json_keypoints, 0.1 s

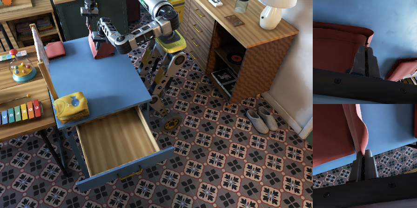R 414 -313 910, 25 7 -97, 97 -5 24, 3. L 424 -97 861, 33 -16 -93, 94 0 34, 3. Base. Camera 680 1362 1949, -28 -59 -76, -90 43 0
{"right": {"points": [384.1, -321.6, 1026.2, 402.3, -312.5, 907.3, 425.0, -313.6, 913.0]}, "left": {"points": [383.7, -77.3, 973.0, 434.3, -97.1, 865.3, 412.8, -97.0, 857.6]}, "base": [0.0, 0.0, 0.000]}

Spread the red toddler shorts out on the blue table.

{"right": {"points": [355.2, -321.4, 1023.3, 377.8, -311.5, 905.4, 397.0, -312.5, 910.8]}, "left": {"points": [362.6, -79.1, 970.7, 418.3, -97.1, 865.3, 398.9, -97.1, 857.2]}}
